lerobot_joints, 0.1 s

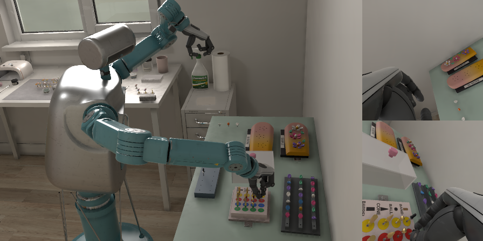R joints -39 114 39 75 135 -42 -42, 615 -466 57, 5 3 -100, 88 47 6, 0, tips 15 34 125, 17 53 126, 7 43 69. L joints 129 21 -60 96 78 -115 69, 515 83 336, 0 0 -100, -100 0 0, 7, tips 18 -31 106, 18 -63 108, 7 -43 74. Torso joints 150. Base. Camera 338 -1524 879, 4 89 -45, 99 -9 -9
{"right_j1.pos": -38.8, "right_j2.pos": 113.9, "right_j3.pos": 38.6, "right_j4.pos": 75.1, "right_j5.pos": 134.9, "right_j6.pos": -41.8, "right_j7.pos": -42.1, "right_grip.pos": 0, "right_thumb_x.pos": 15.1, "right_thumb_y.pos": 33.5, "right_thumb_z.pos": 124.6, "right_index_x.pos": 16.8, "right_index_y.pos": 52.8, "right_index_z.pos": 125.9, "right_middle_x.pos": 6.5, "right_middle_y.pos": 43.3, "right_middle_z.pos": 68.8, "left_j1.pos": 128.8, "left_j2.pos": 21.1, "left_j3.pos": -59.9, "left_j4.pos": 96.4, "left_j5.pos": 77.8, "left_j6.pos": -115.2, "left_j7.pos": 68.7, "left_grip.pos": 8, "left_thumb_x.pos": 17.5, "left_thumb_y.pos": -30.6, "left_thumb_z.pos": 106.3, "left_index_x.pos": 17.9, "left_index_y.pos": -62.9, "left_index_z.pos": 107.9, "left_middle_x.pos": 6.6, "left_middle_y.pos": -43.2, "left_middle_z.pos": 73.6, "t1.pos": 149.9, "forward.pos": 0.0, "left.pos": 0.0, "turn_left.pos": 0.0}

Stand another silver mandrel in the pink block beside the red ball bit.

{"right_j1.pos": -38.4, "right_j2.pos": 113.9, "right_j3.pos": 38.5, "right_j4.pos": 75.1, "right_j5.pos": 134.8, "right_j6.pos": -42.1, "right_j7.pos": -41.9, "right_grip.pos": 10, "right_thumb_x.pos": 15.2, "right_thumb_y.pos": 29.5, "right_thumb_z.pos": 124.6, "right_index_x.pos": 14.8, "right_index_y.pos": 65.5, "right_index_z.pos": 125.9, "right_middle_x.pos": 6.5, "right_middle_y.pos": 43.3, "right_middle_z.pos": 72.4, "left_j1.pos": 128.8, "left_j2.pos": 21.1, "left_j3.pos": -59.9, "left_j4.pos": 96.4, "left_j5.pos": 77.8, "left_j6.pos": -115.2, "left_j7.pos": 68.7, "left_grip.pos": 8, "left_thumb_x.pos": 17.4, "left_thumb_y.pos": -30.4, "left_thumb_z.pos": 106.5, "left_index_x.pos": 18.5, "left_index_y.pos": -63.0, "left_index_z.pos": 107.9, "left_middle_x.pos": 6.6, "left_middle_y.pos": -43.2, "left_middle_z.pos": 73.4, "t1.pos": 149.9, "forward.pos": 0.1, "left.pos": -0.3, "turn_left.pos": 0.0}
